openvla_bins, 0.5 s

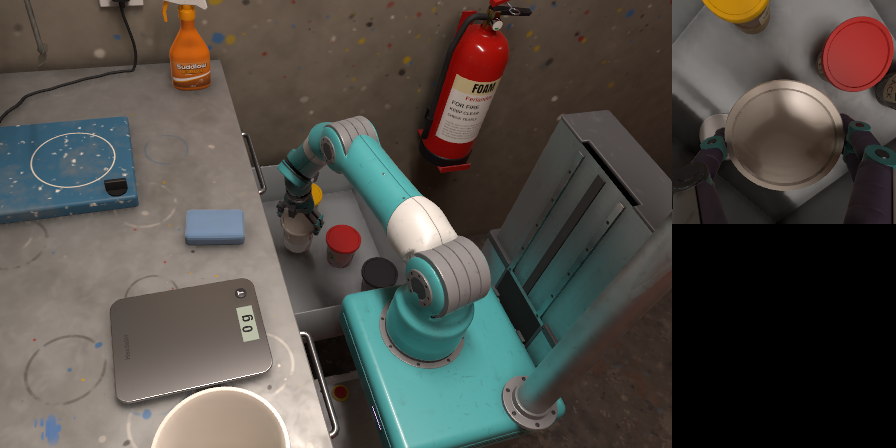R -91 -7 1452, -4 49 87, 91 37 -17, 88, tips 0 -53 123, 10 50 124, -10 49 124. Camera 1288, 13 -64 -76

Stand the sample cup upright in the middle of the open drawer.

126 137 138 128 128 128 176 128 128 128 128 128 128 128 128 128
